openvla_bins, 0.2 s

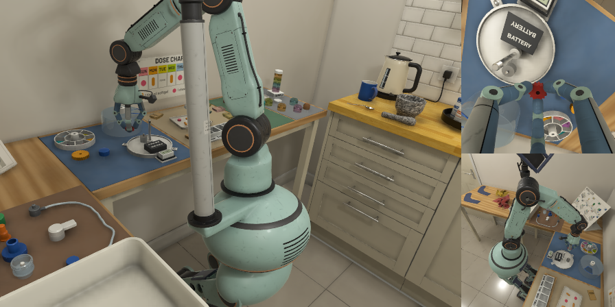R -343 -93 1162, -9 88 46, -75 25 -61, 21, tips 0 -19 145, 15 9 146, -17 9 145. Base. Camera 582, 10 -88 -47

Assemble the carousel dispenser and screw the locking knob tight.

144 115 152 128 127 127 12 128 128 128 128 128 128 128 128 128 128 128 128
